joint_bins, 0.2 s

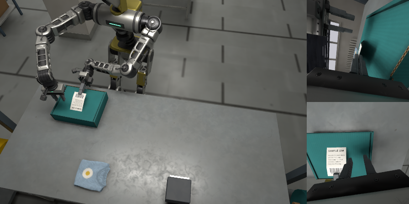R joints 91 26 -96 62 93 -85 17, 571 -181 148, 0 0 -100, 33 -94 0, 33. L joints 58 -11 -104 79 -16 -102 15, 478 -108 116, 97 12 -19, -19 -3 -98, 0. Torso joints 426. Base. Camera 1050 564 1207, -51 -18 -84, -33 94 0

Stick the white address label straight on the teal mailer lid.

127 119 124 127 129 132 147 76 127 127 124 125 129 129 132 8 128 128 128 128
